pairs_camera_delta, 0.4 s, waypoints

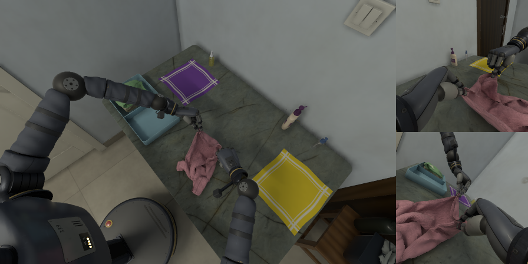R 90 106 796, -16 0 99, -35 -94 -5, 0, tips 14 40 125, 17 52 126, 6 45 62, -10 43 56, -22 41 51. L 2 -15 836, 44 77 47, -90 38 21, 0, tips 15 -44 125, 16 -57 127, 6 -45 63, -10 -43 56, -22 -42 51. Base. Camera 876, -2 -44 -90

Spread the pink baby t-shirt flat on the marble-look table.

R: position x=+2 y=+1 z=+0 thumb thumb_x=+7 thumb_y=+44 thumb_z=-27 index index_x=+9 index_y=-43 index_z=-29 middle middle_x=+0 middle_y=+0 middle_z=+0 ring ring_x=+0 ring_y=+0 ring_z=+0 little little_x=+1 little_y=-1 little_z=+1 | L: position x=+0 y=-1 z=+1 rotation rx=+1.4 ry=-1.4 rz=-1.6 thumb thumb_x=+7 thumb_y=-46 thumb_z=-27 index index_x=+10 index_y=+47 index_z=-29 middle middle_x=+0 middle_y=+0 middle_z=+0 ring ring_x=+0 ring_y=+0 ring_z=-1 little little_x=+0 little_y=+0 little_z=+0 | base forward=+0 left=+0 turn_left=+0.0
